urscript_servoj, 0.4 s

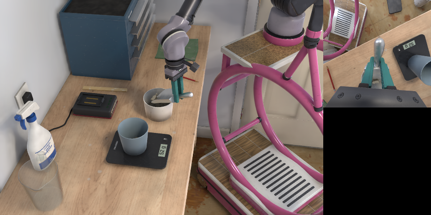R joints -81 47 21 83 -27 61 72, 140 566 137, -13 -1 -99, -24 97 2, 16. Camera -726 1230 1061, 62 -42 -67, -58 -82 -2
servoj([-1.4148, 0.8222, 0.3714, 1.4502, -0.4661, 1.0672, 1.2545])
rq_move(203)

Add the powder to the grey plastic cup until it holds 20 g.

servoj([-1.4482, 0.7897, 0.3473, 1.4714, -0.4950, 1.0560, 1.2812])
rq_move(255)
